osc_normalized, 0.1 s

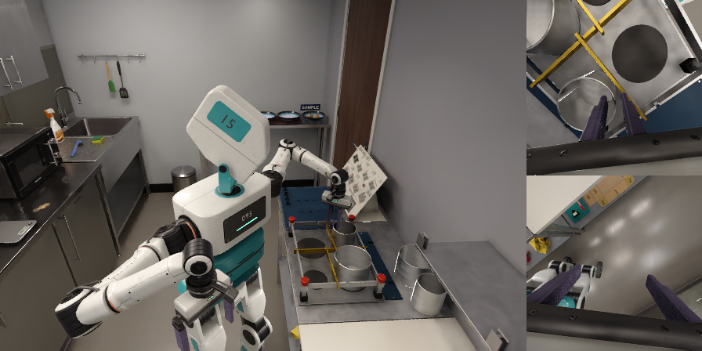R 330 -330 310, 0 0 -100, 0 -100 0, 128. L 218 509 117, 1 0 -100, -97 -24 -1, 26. Base. Camera 781 -631 1046, -58 66 -47, 75 66 -1

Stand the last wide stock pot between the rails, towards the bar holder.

[0.000, 0.000, 0.000, 0.000, 0.000, 0.000, -1.00, 0.001, 0.000, 0.051, -0.001, 0.001, 0.067, 0.59, 0.000, 0.000, 0.000]
